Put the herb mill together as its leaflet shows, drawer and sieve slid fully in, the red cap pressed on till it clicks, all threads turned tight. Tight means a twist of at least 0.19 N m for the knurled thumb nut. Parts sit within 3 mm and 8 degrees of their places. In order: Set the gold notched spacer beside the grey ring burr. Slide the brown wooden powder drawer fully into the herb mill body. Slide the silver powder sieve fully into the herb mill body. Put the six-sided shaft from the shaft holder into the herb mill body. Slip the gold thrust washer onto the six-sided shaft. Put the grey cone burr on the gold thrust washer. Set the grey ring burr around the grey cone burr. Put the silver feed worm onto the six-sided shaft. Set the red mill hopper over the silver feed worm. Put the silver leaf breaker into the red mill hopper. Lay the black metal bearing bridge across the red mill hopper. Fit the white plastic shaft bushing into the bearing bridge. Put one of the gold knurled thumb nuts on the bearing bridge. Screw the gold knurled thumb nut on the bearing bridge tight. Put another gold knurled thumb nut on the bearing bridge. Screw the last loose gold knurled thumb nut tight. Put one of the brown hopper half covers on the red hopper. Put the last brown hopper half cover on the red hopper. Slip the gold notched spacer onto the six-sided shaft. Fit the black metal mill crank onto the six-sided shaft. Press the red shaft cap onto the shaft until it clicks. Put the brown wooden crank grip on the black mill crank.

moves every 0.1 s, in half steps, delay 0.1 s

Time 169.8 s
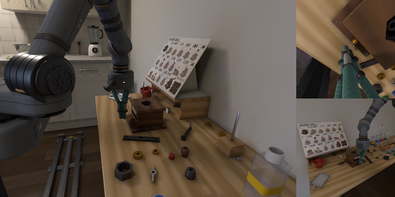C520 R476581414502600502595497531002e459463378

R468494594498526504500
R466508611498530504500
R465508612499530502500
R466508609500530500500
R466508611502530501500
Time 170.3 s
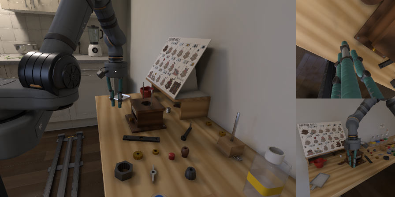C520 R467578438501600500600499509031e455466394

R466508611502530501500
R467508609503530499500
R466508611503530499500
R466508611502528501500
R468508610502528501500
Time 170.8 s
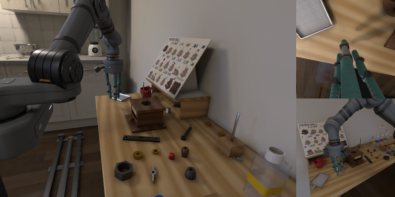C520 R457580468501600500598499480034e449477418

R467508611503530499500
R466506609503528499500
R469506603503526499500
R477506585503522499500
R482506565503518499500
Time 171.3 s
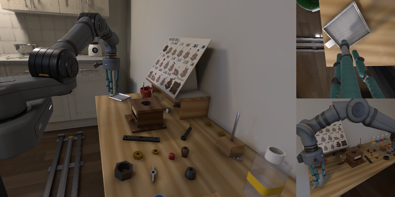C520 R449582497500600499589500455034e441493441

R490502542503510499500
R495500522503504499500
R500500509
R501500503
hold
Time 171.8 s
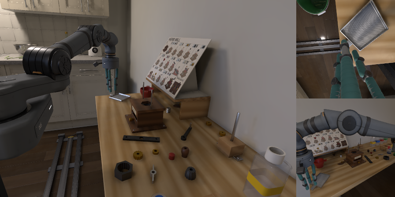C520 R446582507500600500585500447034e436502449

hold
R493516505
R487532507498500499500
R488538505
R496532503
